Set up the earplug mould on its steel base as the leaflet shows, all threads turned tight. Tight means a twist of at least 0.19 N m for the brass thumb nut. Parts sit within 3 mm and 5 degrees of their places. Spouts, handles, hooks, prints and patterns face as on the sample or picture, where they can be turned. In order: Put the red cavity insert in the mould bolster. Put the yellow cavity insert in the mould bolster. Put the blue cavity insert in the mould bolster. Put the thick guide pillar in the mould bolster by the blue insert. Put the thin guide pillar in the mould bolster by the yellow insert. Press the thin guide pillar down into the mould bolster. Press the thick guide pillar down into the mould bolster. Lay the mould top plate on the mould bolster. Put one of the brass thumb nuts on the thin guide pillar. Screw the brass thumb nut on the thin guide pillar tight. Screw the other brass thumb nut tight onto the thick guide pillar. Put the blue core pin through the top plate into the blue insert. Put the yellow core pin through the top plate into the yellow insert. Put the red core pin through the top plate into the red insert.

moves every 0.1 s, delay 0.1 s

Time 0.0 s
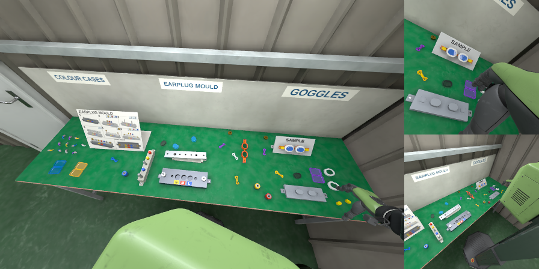C554 R642652275500600500538500592096t515488623i521606624m504606625r487607622e626545209

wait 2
Ri501500500r500489501
Ri502500500m501500500r500458494
Ri502500500m502500500r502437467
Rm502500500r503450448
Rr502479458
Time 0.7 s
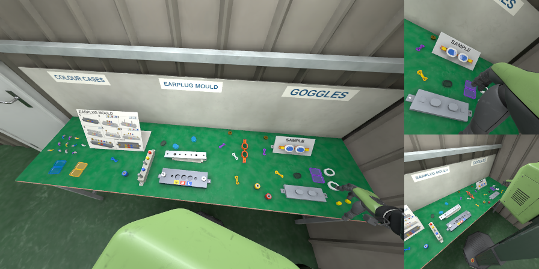C554 R642652275500600500538500592096t515488623i523605624m505606625r488550602e626545209

Rr501496480
Rr500499493
Rt500501500i500498501m500499500r500500495
R498501498501500500500t500509501i500488501m500491500r500501496
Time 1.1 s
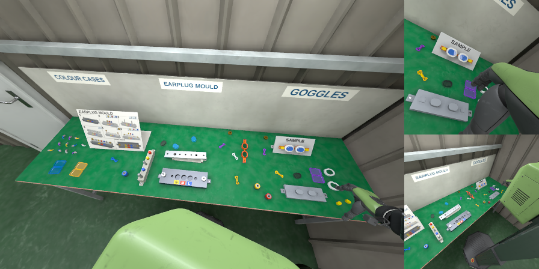C554 R642652275500600500538500592096t515488623i523606624m506606625r490539570e626545209

R494502496503501499500t500511501i500486501m500488500
R486504493505502498500t500514501i501489500m500488500
R478508490508503497500t500512500i501490500m500488500
R471512491510504497500t500513500i500489500m500488500
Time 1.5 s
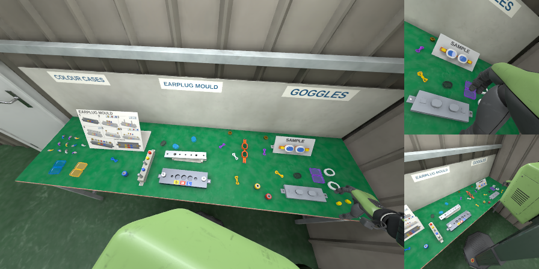C554 R639653273501600504539496592079t515499624i523591626m506595625r490540566e625550202

R467515494510505496500t500513500i500489500m500488500
R465518498509506496500t500512500i500489500m500488500
R463520503507507496500t500503500i500499500m500498500
R462523508504508497500t501516497i499492498m500492498r500500498
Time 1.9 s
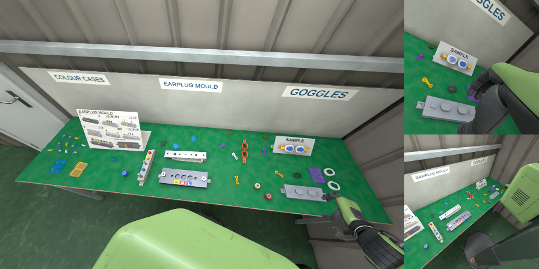C554 R624660272508598519546480586046t515517624i524576626m506578625r490540566e606585176

R461525513501508499500t500502500i500496500m500495500r500501500
R461527517499507500500t500502500i500497500r500500501
R463527521497505502500t500510498i500494499m500495499r500500499
R466530522495504504500t500499500i500501500m501500500r500499500
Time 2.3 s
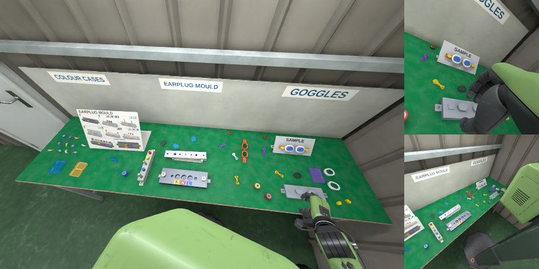C554 R610669276512597519555477581036t515522624i524573625m506573625r490541566e583611176

R469533521492503506500t500497501i500501501
R472534519491501506500i500503501m500502501r500500501
R475532517491500506500
R481526512492499505500
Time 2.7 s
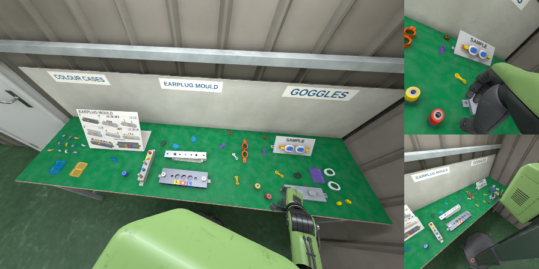C554 R596684286505600507559492580037t515521624i523573626m507573625r490540566e558631194

R487517508495499504500
R492510504
R496504502499500501500
hold
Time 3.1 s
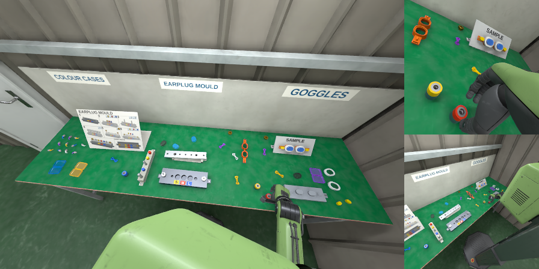C554 R591691288500600500559500581037t515521625i523573626m506573625r490540566e554633199

hold
hold
R501502500
R501505500
R502510501
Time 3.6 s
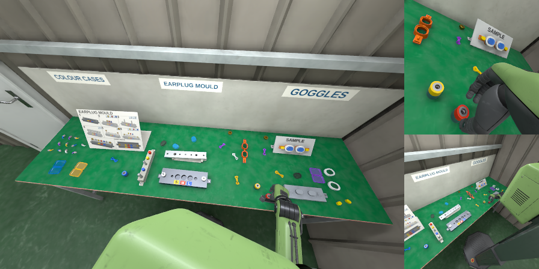C554 R591692289500600500559500581037t515521625i523573626m506573625r490540566e554634199

R502514502
R502515502500499500500
R501515502t500506500i500495500m500496500
R500512501i500494500m500490500
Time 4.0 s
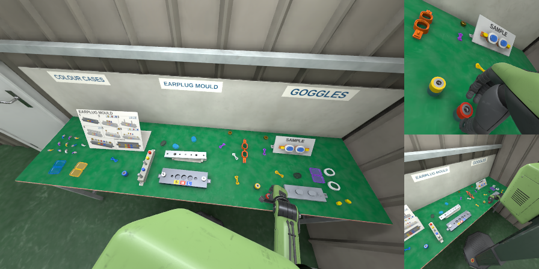C554 R591697289500600500558500581037t515521625i523573626m506573625r490540566e553634201

R500507500t500506500i500494500m500495500
R500503499t500505500i500494500m500498500
Rt500502499i500499499m500499499
Rt500507498i500497499m500496499r500500498
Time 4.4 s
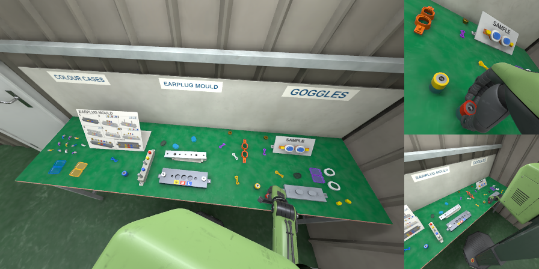C554 R591700290500600500558500582024t515527625i524566626m506567625r490540566e553634202

Rt501511497i499495498m500494498r500500497
R500499500t501511497m500494498r500500497
R500494500501499499500t501512497i499494499m500494498r500500497
R500488500503498498500r500500497
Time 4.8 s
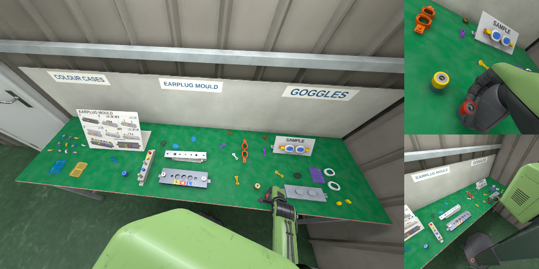C554 R591700289500600500558500581022t515529624i523565625m506565625r490540563e553634202

R499481500505497496500r500500497
R498475501508495495500r500500497
R497471503511494493500t501513497i499493498m499493498r500501497
R496469506513493492500t501515495i499492497m499492497
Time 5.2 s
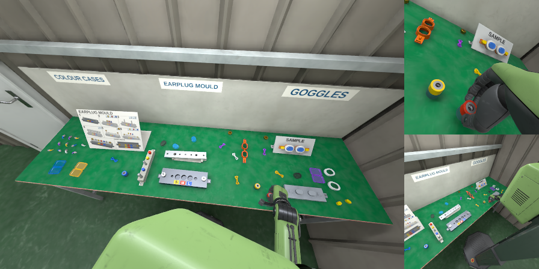C554 R591693290505600507554491584021t515529624i523565625m506565625r490540560e553633197

R494469512513493493500t502517495i499491497m500491497r500501498
R491471519511494494500m500492497r500501498
R489477527507496496500i499492498
R488484532503498498500r500501499
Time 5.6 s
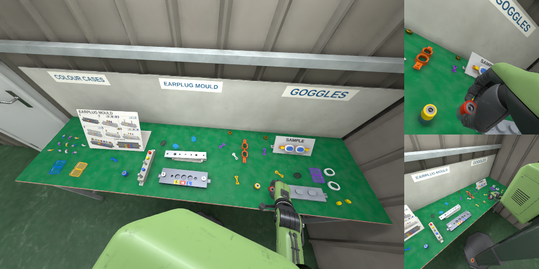C554 R589680296513596526543471585021t515529624i524565625m506565625r490542557e551632192

R490491526501499500500
R493497517500499500500
R497499507
hold
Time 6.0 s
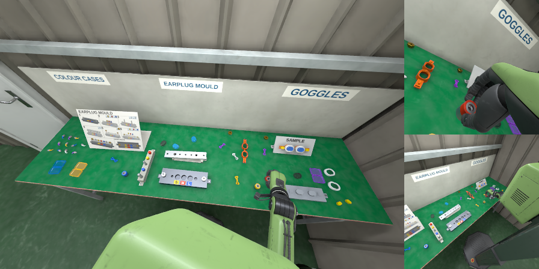C554 R585675306514595529541468586021t516529624i524565625m506565625r490543556e547635201

hold
R499500500
hold
hold
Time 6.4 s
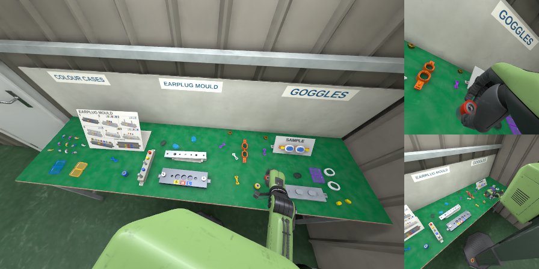C554 R585675307514595529540468586021t516529624i524565625m506565625r490543556e546635202

B499500502
B497500510
B494500521
R499499500 B491500532
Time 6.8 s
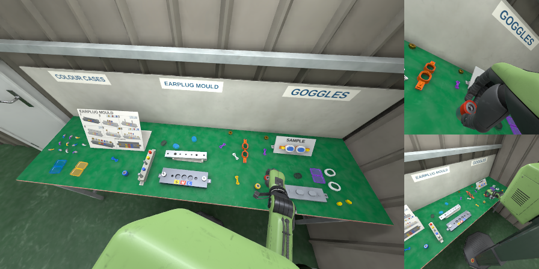C554 R585676307514595529540468586021t516529624i524565625m506565625r490543556e546635202

B487500542
R499499500 B484499552
R499499500 B482499560
B480499566
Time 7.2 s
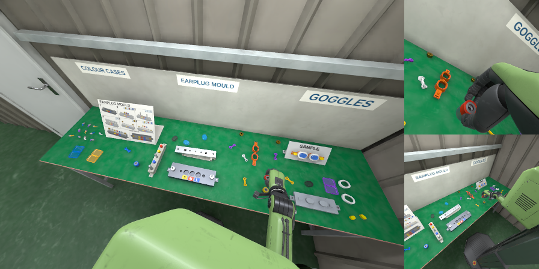C554 R585676307514595529540468586021t516529624i524565625m506565625r490543556e546635202

B479499571
B477498577
R499499500 B476498579
B476498579
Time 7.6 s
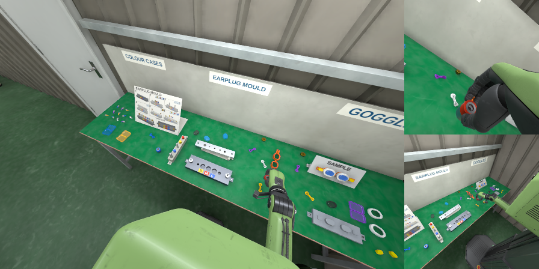C554 R585676307514595529540468586021t516529624i524565625m506565625r490543556e546635202

Rt500517495r500501500 B476498578
B477498577
B478498574
B479498569
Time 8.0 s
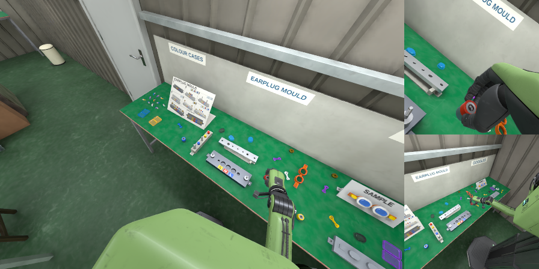C554 R585675307514595529540468586021t515529624i524565625m506565625r490543556e546635202

B481499561
B484499553
B486499546
R501500500 B489499538
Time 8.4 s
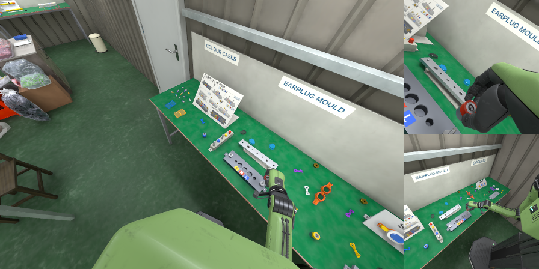C554 R585675307514595529540468586021t515529624i524565625m506565625r490543556e546635203

B492499526
B495499515
R500500500
hold
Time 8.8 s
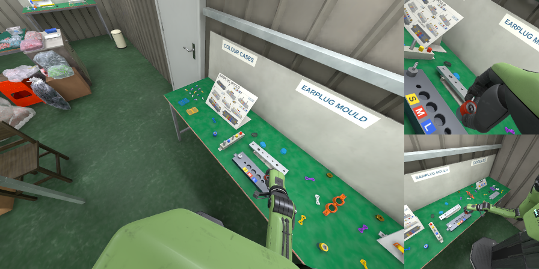C554 R585675307514595529540468586021t515529624i524565625m506565625r490543556e546635202

Rt502517495
R500500500
hold
hold
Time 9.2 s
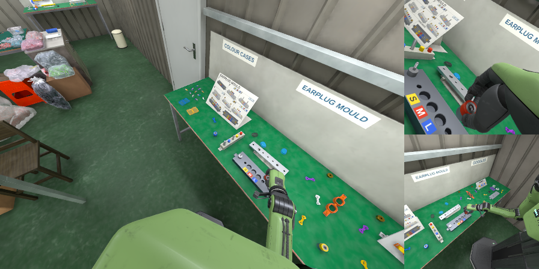C554 R585676307514595529540468586021t515529624i524565625m506565625r490543556e546635202

R498501504 B500500500
R496504511499499501500
R494507519495499502500
R493511526491499504500
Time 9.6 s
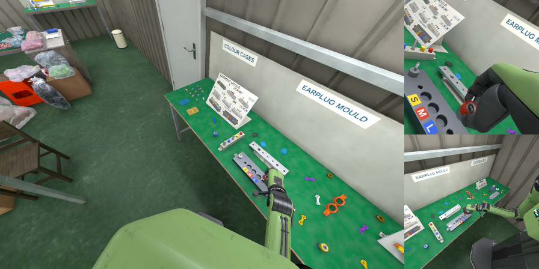C554 R584676309513595528540469586021t515529624i524565625m506565625r490543556e545635205

R492515530487498506500
R491517530486497507500
R492519525487496506500
R494520518488497505500
